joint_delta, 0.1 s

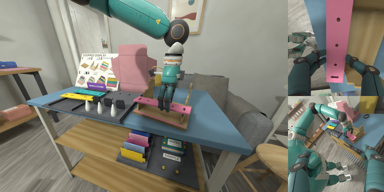R joints 70 62 -13 111 125 -82 97, 382 -94 412, -8 83 -55, 88 -20 -43, 126, tips 0 -75 146, 12 74 147, -12 74 147. L joints 100 67 -100 103 -84 66 70, 469 241 72, -1 0 -100, 96 27 -1, 44, tips 0 31 145, 12 -30 147, -12 -30 146. Torso joints 467. Base. Head 46 23. Camera 172 66 251, 64 66 -40, 72 -70 0

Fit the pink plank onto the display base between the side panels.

L497483497478500509494485t500482495i500515497m500514497 B500500500
